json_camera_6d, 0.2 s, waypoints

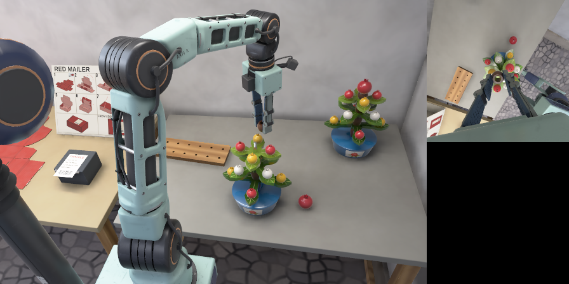R 140 -55 946, 11 75 65, 46 54 -70, 30. Base. Camera 890, -10 -76 -64
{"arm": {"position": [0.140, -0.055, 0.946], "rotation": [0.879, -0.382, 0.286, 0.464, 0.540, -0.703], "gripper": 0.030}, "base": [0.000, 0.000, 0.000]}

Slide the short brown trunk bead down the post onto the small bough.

{"arm": {"position": [0.129, -0.042, 0.936], "rotation": [0.879, -0.375, 0.293, 0.464, 0.537, -0.704], "gripper": 0.021}, "base": [0.000, 0.000, 0.000]}
